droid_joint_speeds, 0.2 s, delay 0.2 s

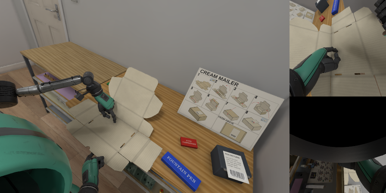R joints -39 35 -24 123 46 6 -93, 288 -95 740, 82 -1 -57, 21 94 27, 0, tips 33 78 94, 29 110 121, 6 40 64, -10 37 59, -22 37 55. L joints 31 27 -37 98 51 -77 -31, 459 76 779, -4 13 -99, -36 92 14, 0, tips 32 -78 95, 30 -113 120, 6 -40 64, -10 -37 58, -22 -38 55. Torso joints 257. Base. Camera 103 -331 1354, 70 36 -62, 55 -82 14

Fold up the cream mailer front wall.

[-0.08, -0.36, 0.39, 0.41, 0.13, -0.85, -0.13, 1.00, 0.000, 0.000, 0.000, 0.000, 0.000, 0.000, 0.000, 0.000, 0.000, 0.000, 0.000, 0.000, 0.000, 0.000, 0.000, 0.00, -0.01, -0.01, -0.03, 0.00, 0.01, -0.01, 1.00, 0.000, 0.000, 0.000, 0.000, 0.000, 0.000, 0.000, 0.000, 0.000, 0.000, 0.000, 0.000, 0.000, 0.000, 0.000, 0.005, 0.000, 0.000, 0.00]
